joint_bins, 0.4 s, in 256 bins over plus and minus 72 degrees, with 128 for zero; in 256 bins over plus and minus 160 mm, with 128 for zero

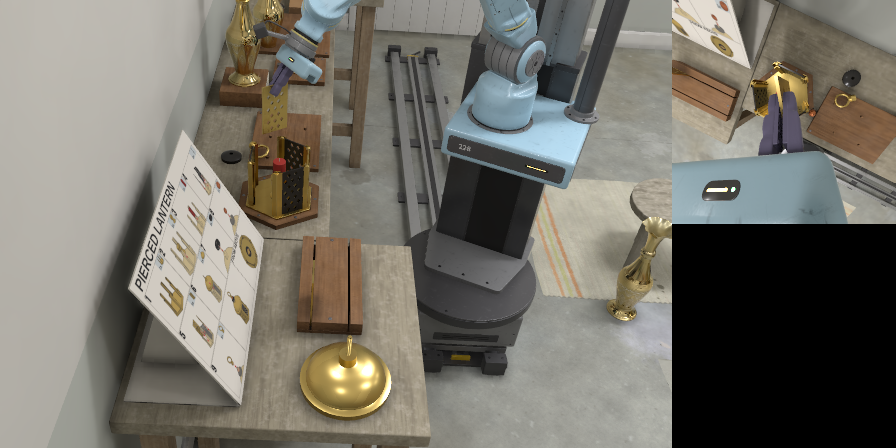R joints 24 30 -22 98 -126 -27 -43, 549 -386 272, 52 -30 -80, -50 -87 0, 2. Torso joints 495. Base. Camera 1686 245 986, -71 -30 -63, -43 90 6

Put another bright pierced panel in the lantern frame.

134 131 131 131 133 136 121 0 128 128 128 128
